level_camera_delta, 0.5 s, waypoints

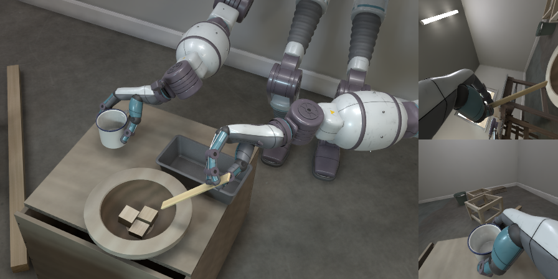R -221 1041 1051, -44 75 -49, -74 0 67, 74, tips 21 11 153, 30 105 155, 6 106 155. L 58 836 703, -43 38 -82, 78 61 -13, 0, tips 22 -47 153, 30 -67 154, 5 -66 154. Camera 1483, 4 71 70, 100 -5 0

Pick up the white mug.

R512506499519469487486t502529497i499481499m500490499 L500500500t502480492i499512495m501509495
